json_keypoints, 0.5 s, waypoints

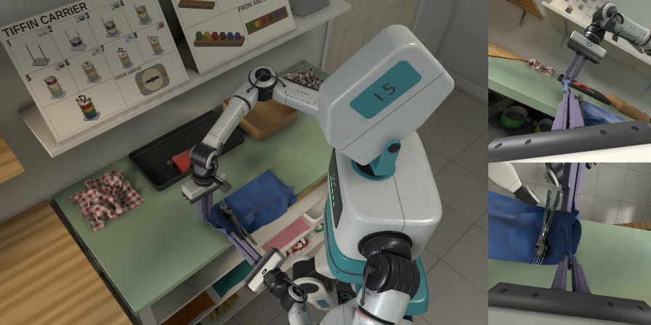R 501 -97 831, 5 5 -100, 72 69 6, 10. L 403 -23 821, 69 -73 1, -60 -56 57, 3. Base. Camera 342 685 1942, 3 -67 -74, -100 -5 0
{"right": {"points": [495.2, -102.5, 951.0, 489.7, -107.4, 830.3, 511.5, -86.5, 832.2]}, "left": {"points": [320.4, 64.4, 820.5, 396.2, -29.1, 828.0, 409.8, -16.3, 814.9]}, "base": [0.0, 0.0, 0.000]}

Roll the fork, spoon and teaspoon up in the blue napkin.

{"right": {"points": [487.1, -109.5, 954.7, 486.5, -110.2, 834.0, 505.1, -92.4, 836.6]}, "left": {"points": [316.2, 60.6, 822.9, 390.6, -34.2, 829.2, 406.9, -18.9, 817.9]}}
